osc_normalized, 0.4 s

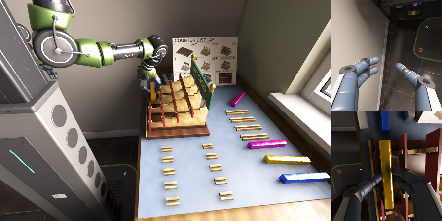R 233 -378 98, 20 -19 -96, 1 -98 19, 21, tips 0 -18 145, 12 19 146, -12 19 146. L 303 141 135, 42 -11 -90, -91 -2 -42, 36, tips 0 27 146, 12 -26 147, -12 -26 147. Base. Camera -455 -383 523, 77 -7 -64, -9 -100 1

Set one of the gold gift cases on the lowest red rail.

[0.000, 0.000, 0.000, 0.000, 0.000, 0.000, 0.58, 0.000, -0.017, 0.000, 0.000, 0.018, 0.001, 0.000, 0.017, 0.001, 0.000, 0.000, 0.000, 0.000, 0.000, 0.000, 0.43, 0.000, 0.000, 0.000, 0.000, 0.000, 0.000, 0.000, 0.000, 0.000, 0.000, 0.000, 0.000]
